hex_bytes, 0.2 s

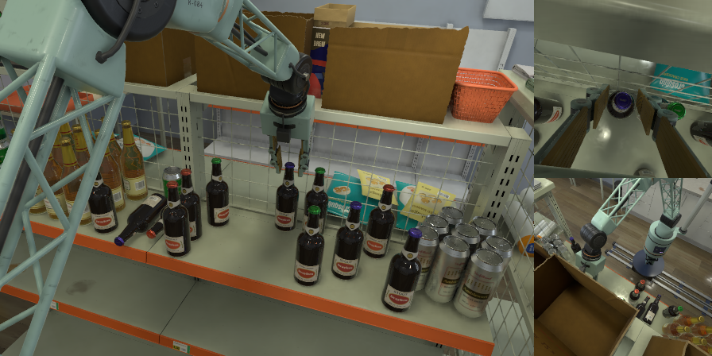R 84 487 946, 11 90 42, 97 0 -25, 52. Base. Camera 1668, 2 49 87, 100 -4 0

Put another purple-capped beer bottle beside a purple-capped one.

8178007D1800800800B4B800800800
